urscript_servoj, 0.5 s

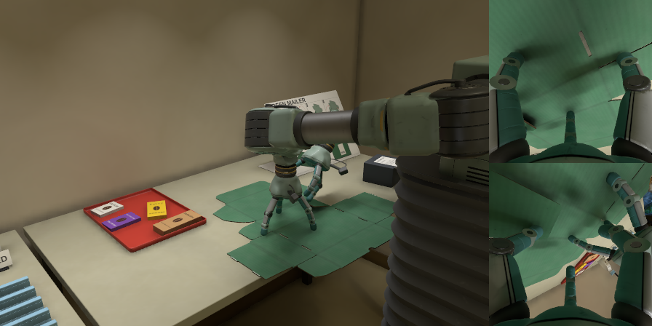R joints 65 25 -76 67 120 -70 -39, 589 -33 846, 2 64 -77, 2 77 64, 95, tips 0 -55 146, 48 28 147, -48 28 147. L joints 81 16 -108 75 109 -80 -7, 545 80 794, 0 0 -100, 3 100 0, 142, tips 0 82 147, 71 -41 146, -71 -41 147. Torso joints 381. Base. Camera -221 874 1367, 72 -61 -33, -65 -76 -3
servoj([1.1379, 0.4295, -1.3219, 1.1719, 2.1009, -1.2208, -0.6788]) # right
rq_move(85) # right
set_thumb([0.000, -0.055, 0.146]) # right
set_index([0.048, 0.028, 0.147]) # right
set_middle([-0.048, 0.028, 0.147]) # right
servoj([1.4097, 0.2807, -1.8857, 1.3119, 1.9012, -1.4016, -0.1286]) # left
rq_move(0) # left
set_thumb([0.000, 0.082, 0.147]) # left
set_index([0.071, -0.041, 0.146]) # left
set_middle([-0.071, -0.041, 0.147]) # left
set_torso([0.381])
set_base([0.000, 0.000, 0.0000])

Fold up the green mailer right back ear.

servoj([1.2334, 0.5056, -1.3384, 1.2685, 2.1768, -1.2789, -0.5963]) # right
rq_move(84) # right
set_thumb([0.000, -0.056, 0.147]) # right
set_index([0.049, 0.028, 0.147]) # right
set_middle([-0.049, 0.028, 0.147]) # right
servoj([1.3891, 0.2771, -1.8897, 1.2990, 1.8793, -1.3837, -0.1359]) # left
rq_move(15) # left
set_thumb([0.000, 0.073, 0.150]) # left
set_index([0.058, -0.036, 0.151]) # left
set_middle([-0.068, -0.040, 0.148]) # left
set_torso([0.380])
